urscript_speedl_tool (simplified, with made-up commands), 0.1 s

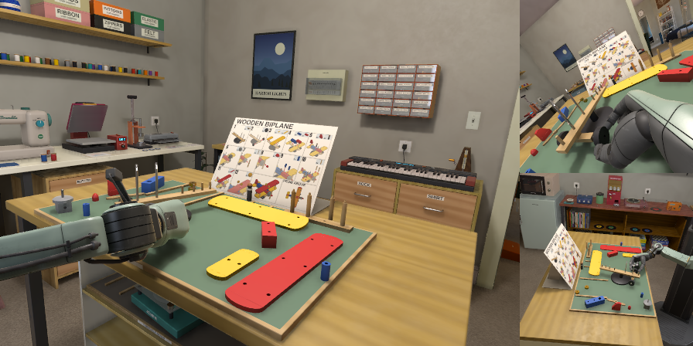R -239 281 707, -60 42 68, 75 0 66, 18, tips 20 30 149, 20 82 150, 8 54 76, -13 51 68. Base. Camera 332, 1 22 98, 100 -5 0

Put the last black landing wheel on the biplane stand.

speedl(in_tool([0.011, -0.007, 0.025, 0.00, 0.00, 0.00]), a=5)
rq_move(248)
set_thumb([0.000, 0.000, 0.000])
set_index([0.000, 0.000, 0.000])
set_middle([0.000, 0.000, 0.000])
set_ring([0.000, 0.000, 0.000])
set_base([0.000, 0.000, 0.00])
